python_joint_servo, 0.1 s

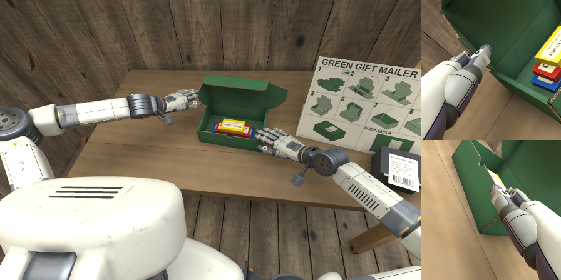R joints 69 69 -81 113 97 -27 -23, 530 -187 828, 22 27 -94, 54 77 35, 30, tips 56 104 74, 27 143 96, 4 154 102, -18 144 98, -40 123 85. L joints 112 53 -117 110 61 -34 50, 605 161 907, 23 -12 -97, -85 45 -26, 29, tips 55 -104 74, 24 -143 97, 4 -153 102, -18 -145 97, -40 -123 85. Torso joints 565. Base. Camera 62 -140 1533, 56 23 -80, 25 -96 -10
right.servo_j([1.203, 1.203, -1.416, 1.966, 1.702, -0.475, -0.406])
right.gripper.move(0.030)
right.move_thumb(0.056, 0.104, 0.074)
right.move_index(0.027, 0.143, 0.096)
right.move_middle(0.004, 0.154, 0.102)
right.move_ring(-0.018, 0.144, 0.098)
right.move_little(-0.040, 0.123, 0.085)
left.servo_j([1.952, 0.918, -2.048, 1.928, 1.062, -0.585, 0.871])
left.gripper.move(0.029)
left.move_thumb(0.055, -0.104, 0.074)
left.move_index(0.024, -0.143, 0.097)
left.move_middle(0.004, -0.153, 0.102)
left.move_ring(-0.018, -0.145, 0.097)
left.move_little(-0.040, -0.123, 0.085)
torso.move(0.565)
base.move(0.000, 0.000, 0.000)

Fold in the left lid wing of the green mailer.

right.servo_j([1.211, 1.190, -1.427, 1.952, 1.691, -0.515, -0.383])
right.move_thumb(0.055, 0.104, 0.074)
right.move_index(0.028, 0.144, 0.097)
right.move_middle(0.004, 0.153, 0.102)
right.move_ring(-0.016, 0.129, 0.112)
right.move_little(-0.039, 0.123, 0.085)
left.servo_j([1.950, 0.927, -2.043, 2.000, 0.995, -0.611, 0.943])
left.move_index(0.028, -0.143, 0.096)
left.move_middle(0.004, -0.153, 0.103)
